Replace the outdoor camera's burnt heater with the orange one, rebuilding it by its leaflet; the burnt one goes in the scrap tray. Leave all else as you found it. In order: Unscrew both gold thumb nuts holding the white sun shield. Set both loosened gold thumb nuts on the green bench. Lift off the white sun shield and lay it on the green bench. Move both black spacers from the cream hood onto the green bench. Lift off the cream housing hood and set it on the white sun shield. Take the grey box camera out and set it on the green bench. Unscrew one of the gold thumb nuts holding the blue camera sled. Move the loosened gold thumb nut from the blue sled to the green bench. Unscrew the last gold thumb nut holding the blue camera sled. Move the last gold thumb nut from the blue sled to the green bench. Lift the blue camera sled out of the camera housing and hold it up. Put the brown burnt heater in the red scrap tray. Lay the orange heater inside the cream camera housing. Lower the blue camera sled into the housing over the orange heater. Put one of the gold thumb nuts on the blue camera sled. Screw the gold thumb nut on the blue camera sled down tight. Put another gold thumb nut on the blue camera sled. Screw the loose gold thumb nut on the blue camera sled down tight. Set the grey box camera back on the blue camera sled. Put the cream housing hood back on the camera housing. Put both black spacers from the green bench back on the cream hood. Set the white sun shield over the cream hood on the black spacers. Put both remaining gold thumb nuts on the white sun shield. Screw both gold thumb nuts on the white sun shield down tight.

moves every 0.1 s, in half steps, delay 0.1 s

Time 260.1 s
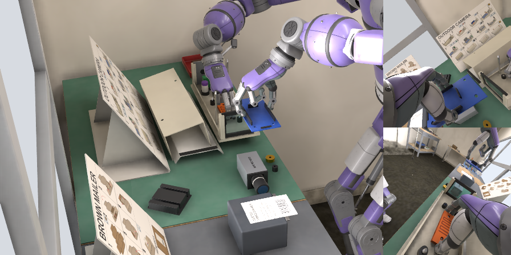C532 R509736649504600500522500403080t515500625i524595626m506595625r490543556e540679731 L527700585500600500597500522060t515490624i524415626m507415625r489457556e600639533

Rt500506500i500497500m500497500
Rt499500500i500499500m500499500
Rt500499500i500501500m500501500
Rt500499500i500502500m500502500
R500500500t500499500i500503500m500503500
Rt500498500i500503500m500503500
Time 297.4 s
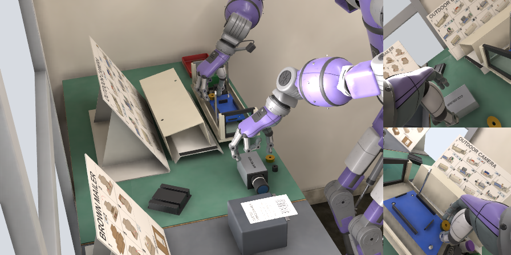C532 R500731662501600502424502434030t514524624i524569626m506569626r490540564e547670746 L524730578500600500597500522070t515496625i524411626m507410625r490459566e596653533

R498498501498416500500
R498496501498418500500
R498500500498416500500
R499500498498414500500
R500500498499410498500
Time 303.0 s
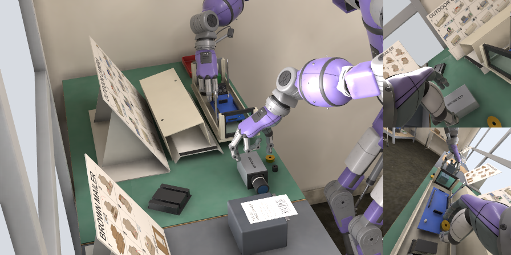C532 R499731663500600501523501403030t515524624i524569625m507570625r490540566e541671737 L524730578500600500597500522070t515496625i524411626m507410625r490459566e596653533

R500500498500386500500
R500500498500398500500t500504500i500496500m500496500
R500500498502438500500t500505500i500495500m500495500
R500500500502472500500i500494500m500495500
R501500504502492500500t500499500i500494500m500495500
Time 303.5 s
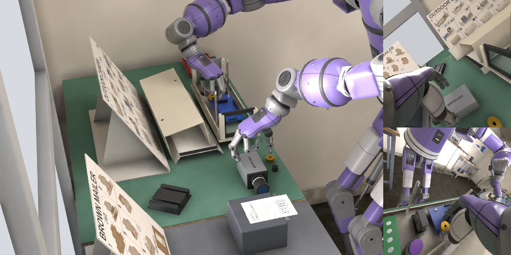C532 R499731662500600500579499439023t515527624i524565626m507566625r490540566e533672719 L523730578500600500597500522070t515496625i524411626m507410625r490459566e596653533

R500500502502496500500i500494500m500495500
R500500500502496500500i500494500m500499500
R500502500502510500500t500505499i499498499m500498499e502492509
R498502501502552500500t501511498i499496498m499496498r500500498
R497502503500594500500t501515496i498494497m499494497r500500497
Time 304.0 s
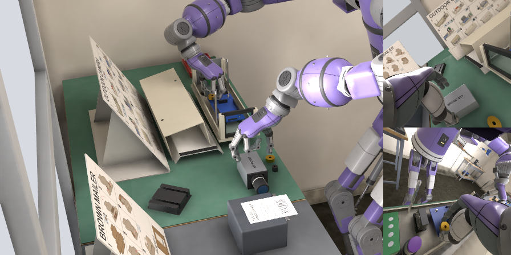C532 R499731662500600501572501431019t515528624i524561626m506563625r490540565e534672722 L523730578500600500597500522070t515496625i524411626m507410625r490459566e596653533

R500502502500614502500i498492497m499493497e545496607
R500500502500614502500m500493497r500500497
R500500502500606502500t502511497r500500497
R500500502498596501500
R500500502498590501500r500500497e525476541
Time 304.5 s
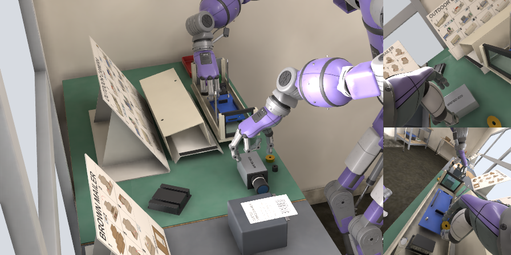C532 R499731662500600502494502400017t514530624i524561625m506563625r490540561e544669743 L524730578500600500597500522070t515496625i524411626m507410625r490459566e596653533

R500500502498582500500
R500500502500582500500
R501500502500586500500r500501498
R501500502500588502500
R500500500500592502500
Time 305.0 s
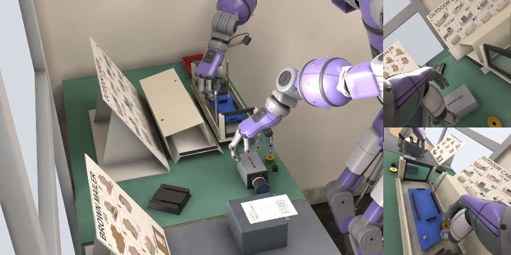C532 R499731662501600501423501437017t514530624i524561625m506563625r490541557e547668746 L523730578500600500597500522070t515496625i524411626m507410625r490459566e596653533

R500500500500604502500r500501499
R500500500502612500500
R500500500502616500500
R502500500501606502500t501508498i499494498m500495498e464530416
R502500500501564502500t500502500i500498500m500499500
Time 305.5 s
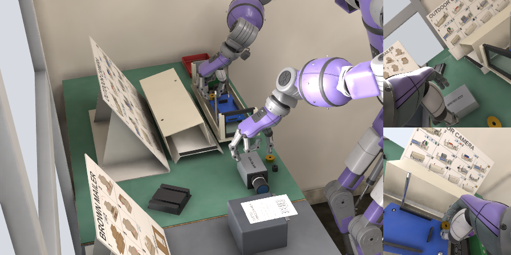C532 R499731662501600500402501518017t514530624i524561625m506563625r490542556e539677730 L523730578500600500597500522070t515496625i524411626m507410625r490459566e596653533

Rt500499500i500501500m500501500
R502500500502500500500i500502500m500501500
R501500502500486500500t501498500i499502500m500502500
R500500502500448500500t500498500i499502500m500502500
R500500500500410498500t500496500i500503500m500503500
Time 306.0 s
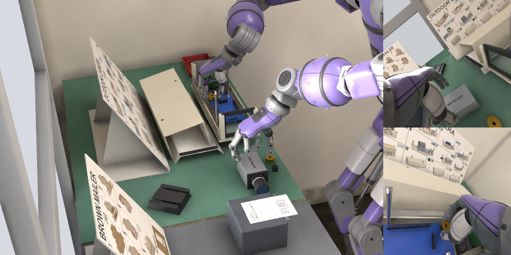C532 R499731662500600500404500528022t515528624i524564626m506565625r490542556e539677731 L523730578500600500597500522070t515496625i524411626m507410625r490459566e596653533

R500498500500392500500t500498500e537466580
R500498500498388500500i500504500m500502500r500499503
R500500500498396500500r500499505
R500498500498402500500m500501500r500499505e517462533
R500498500498410500500r500499506
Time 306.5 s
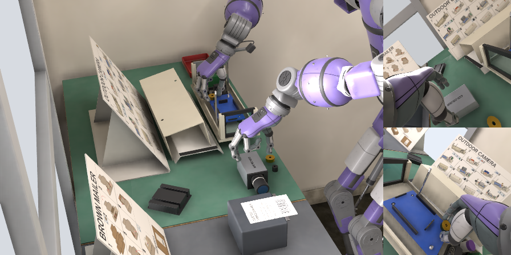C532 R500732663501600502424502435029t514525624i524569626m506568626r490541561e547669746 L524730578500600500597500522070t515496625i524411626m507410625r490459566e596653533

R498496501498416500500r500499505
R498500501498420500500t501499501
R496498499498420500500
R499498498498418500500e483528469
R500498498498412500500
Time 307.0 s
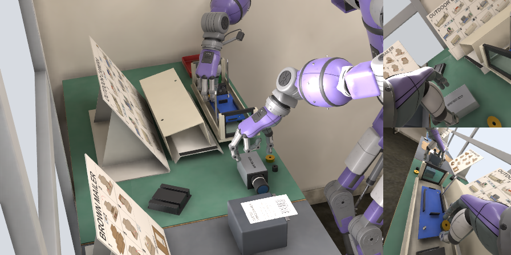C532 R499731663500600501488501401030t515524625i524569626m506569626r490540566e544668743 L524730578500600500597500522070t515496625i524411626m507410625r490459566e596653533

R502502499500400500500
R500500498500390500500
R500500498500386500500
R500500500500396500500t500505500i500495500m500496500
R500500500500432500500t500507500i500494500m500495500
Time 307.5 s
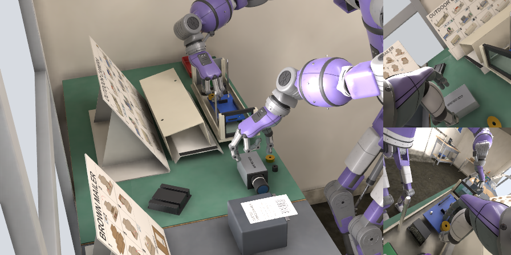C532 R499731662500600500566500425030t515524625i524569626m506569626r490540566e535673722 L523730578500600500597500522070t515496625i524411626m507410625r490459566e596653533

R500500500502472500500i500494500m500495500
R500500502502492500500t500501500i500494500m500495500
R500500500502496500500t500500499i500494500m500495500
R500500500502496500500t500505498i500498499m500499499
R498500500502506500500t500512497i499497498m500498498r500500499
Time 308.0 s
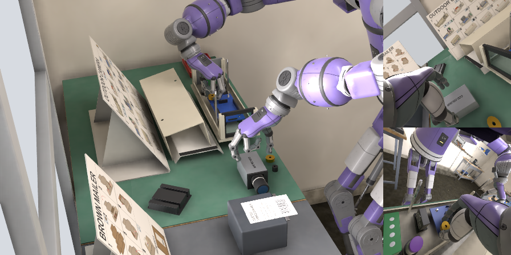C532 R500731662500600500581500441020t515526625i524561626m506562626r490540566e533673718 L524730578500600500597500522070t515496625i524411626m507410625r490459566e596653533

R498502501500548500500t501517496i499495498m500496498r500500497e514498546
R500500500500590502500t501518495i498492497m500494497
R502500500500614502500r500500497
R502500500500614500500i498491497m500493497r500500497e549490598
R500500500498606500500t503516496
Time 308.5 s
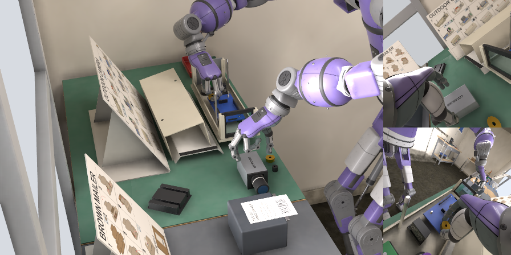C532 R499731663500600501521501402018t514530624i524562625m506563625r490540562e541672737 L524730578500600500597500522070t515496625i524411626m507410625r490459566e596653533

R500500500500596502500r500500497
R500500500500590502500
R500500500498584500500r500501497
R500500500498584500500
R500500500500588500500
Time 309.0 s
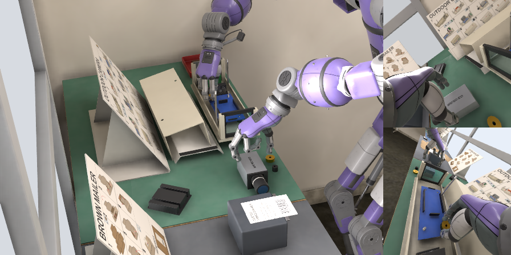C532 R499731663501600501451501413018t514530625i524562625m506563625r490541558e547669747 L524730578500600500597500522070t515496625i524411626m507410625r490459566e596653533

R500500500500590500500r500501499
R500500500500598502500
R498500500500606502500
R498500500500614500500t504515495r500501499
R498500500502618500500e458534414
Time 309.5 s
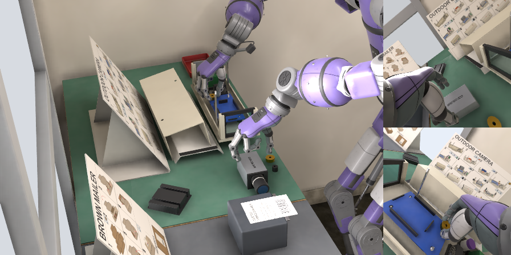C532 R499731662501600499400501490018t515530625i524562625m506563625r490542556e543677739 L524730578500600500597500522070t515496625i524411626m507410625r490459566e596653533

R500500500502604500500
R500498500504564501500
hold
R501500502502504500500t502512497i499494498m499493498
Rt501511498m499494498
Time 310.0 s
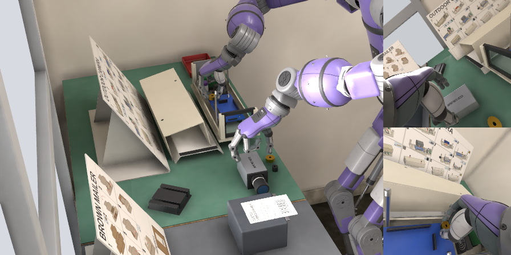C532 R499731662500600500407500537017t516530624i524562625m506563625r490543556e539681727 L523730578500600500597500522070t515496625i524411626m507410625r490459566e596653533

Rt501511497
R500500502500500498500t501508498i499496499m500496498
R500500502500498498500t500502500i500499500m500499500
R500500502500496498500t500499500i500501500m500501500
R501500502500496500500t500499500i500502500m500502500
